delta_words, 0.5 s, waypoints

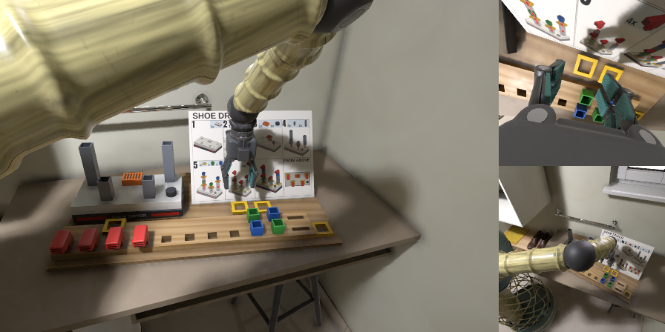R -1 507 772, -1 100 0, 98 1 18, 66. Camera 633, 3 51 86, 100 -6 0

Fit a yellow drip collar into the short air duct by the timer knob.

R right 7 down 89 away 3 tipaway 0
